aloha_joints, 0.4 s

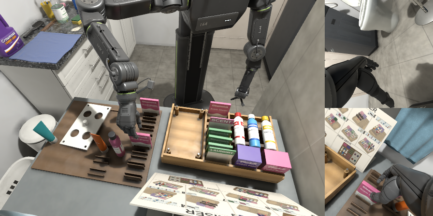R joints 127 81 -143 104 63 -42 63, 515 -442 904, 7 16 -98, 92 -39 0, 17, tips 13 19 105, 13 59 106, 5 37 62, -8 34 56, -18 33 50. L joints 13 13 -107 21 66 -54 136, 83 318 392, -47 -15 -87, 25 -97 3, 81, tips 13 10 103, 18 -89 104, 3 -90 105, -11 -90 102, -24 -88 86. Torso joints 682. Base. Camera 853 -417 1428, -62 12 -78, 24 97 -4
[0.235, 0.235, -1.875, 0.368, 1.145, -0.946, 2.371, 1.00, 0.013, 0.010, 0.103, 0.018, -0.089, 0.104, 0.003, -0.090, 0.105, -0.011, -0.090, 0.102, -0.024, -0.088, 0.086, 2.211, 1.418, -2.495, 1.815, 1.101, -0.728, 1.094, 0.21, 0.013, 0.019, 0.105, 0.013, 0.059, 0.106, 0.005, 0.037, 0.062, -0.008, 0.034, 0.056, -0.018, 0.033, 0.050, 0.682, 0.000, 0.000, 0.000]

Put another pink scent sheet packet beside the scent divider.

[0.236, 0.237, -1.876, 0.372, 1.143, -0.946, 2.375, 1.00, 0.013, 0.010, 0.103, 0.018, -0.089, 0.104, 0.003, -0.090, 0.105, -0.011, -0.090, 0.102, -0.024, -0.088, 0.086, 2.149, 1.389, -2.501, 1.803, 1.041, -0.689, 1.178, 0.21, 0.013, 0.018, 0.105, 0.013, 0.060, 0.106, 0.005, 0.036, 0.063, -0.008, 0.034, 0.056, -0.018, 0.033, 0.051, 0.682, 0.000, 0.000, 0.000]
